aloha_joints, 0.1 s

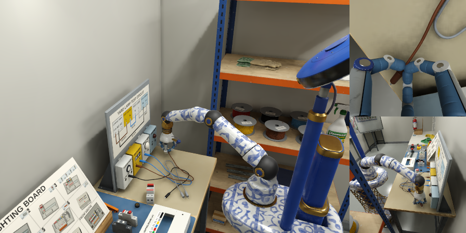R joints 26 61 8 52 -8 66 -60, 641 -237 19, 1 0 -100, 75 66 1, 0, tips 0 -13 132, 1 1 132, -8 4 131. Torso joints 522. Base. Camera 119 1094 1013, 30 -84 -46, -94 -34 1
[0.452, 1.068, 0.148, 0.910, -0.140, 1.160, -1.050, 0.00, 0.000, -0.013, 0.132, 0.001, 0.001, 0.132, -0.008, 0.004, 0.131, 0.522, 0.000, 0.000, 0.000]

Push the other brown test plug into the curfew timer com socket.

[0.453, 1.015, 0.156, 0.863, -0.138, 1.259, -1.075, 0.01, 0.000, -0.001, 0.123, -0.015, -0.009, 0.116, 0.008, -0.005, 0.117, 0.522, 0.000, 0.000, 0.000]
